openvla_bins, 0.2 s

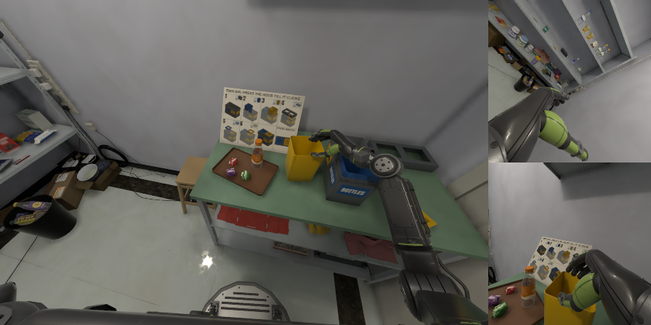R 259 -61 623, -63 16 76, 0 -98 21, 43, tips 15 18 125, 21 76 126, 4 76 125, -13 76 122, -27 78 109. L -478 -200 284, -12 -70 70, 97 -25 -8, 96, tips 15 12 123, 21 -106 124, 4 -106 125, -13 -107 122, -28 -104 102. Base. Head 3 47. Camera 644, 0 -68 -73

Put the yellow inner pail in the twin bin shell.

129 128 128 128 128 128 114 128 128 128 128 128 128 128 128 128 128 128 128 128 128 128 128 128 128 128 128 128 255 128 128 128 128 128 128 128 128 128 128 128 128 128 128 128 128 128 128 128 128
